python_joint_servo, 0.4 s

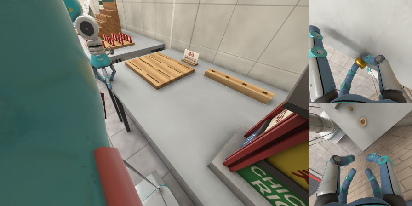R joints 108 114 -93 138 -69 89 -51, 271 -397 321, 0 0 -100, 8 -100 0, 37, tips 0 -25 123, 25 0 124, 0 25 123, -25 0 123. L joints 18 106 -76 113 -95 28 8, 189 569 13, 0 -2 -100, 99 -15 0, 16, tips 0 15 123, 97 0 108, 0 -15 124, -95 0 110. Torso joints 419. Base. Head 55 45. Camera 123 67 294, 41 58 -71, 82 -57 0
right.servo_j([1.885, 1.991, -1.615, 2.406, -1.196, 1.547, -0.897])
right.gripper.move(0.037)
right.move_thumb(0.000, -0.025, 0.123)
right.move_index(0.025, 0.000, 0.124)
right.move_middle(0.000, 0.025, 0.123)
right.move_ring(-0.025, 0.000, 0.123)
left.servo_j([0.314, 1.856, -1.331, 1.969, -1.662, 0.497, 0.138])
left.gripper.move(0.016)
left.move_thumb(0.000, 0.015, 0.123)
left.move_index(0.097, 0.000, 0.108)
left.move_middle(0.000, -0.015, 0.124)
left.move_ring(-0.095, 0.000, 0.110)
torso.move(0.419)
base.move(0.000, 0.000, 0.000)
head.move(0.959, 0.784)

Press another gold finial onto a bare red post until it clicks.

right.move_thumb(0.000, -0.026, 0.123)
right.move_index(0.026, 0.000, 0.123)
left.gripper.move(0.000)
left.move_thumb(0.000, 0.005, 0.118)
left.move_index(0.092, 0.000, 0.112)
left.move_middle(0.000, 0.002, 0.115)
left.move_ring(-0.092, 0.000, 0.112)
